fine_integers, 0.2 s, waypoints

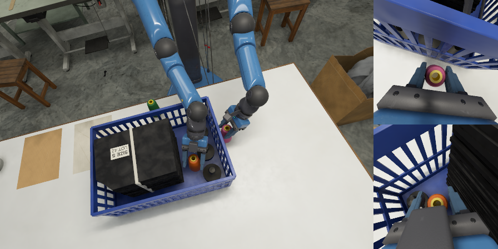R 836 -178 103, 64 -29 -71, -41 -91 0, 60. L 725 -9 95, 6 -49 -87, -99 -13 0, 46. Camera 1057 -165 885, -46 0 -89, 23 97 -12
83581,-17788,10303,27074,-5754,11044,5966,72544,-877,9483,20605,-18090,5454,4632

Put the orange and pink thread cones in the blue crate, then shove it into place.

83531,-17796,12064,27281,-5690,10827,5966,72591,-681,11932,20694,-18048,5579,3664
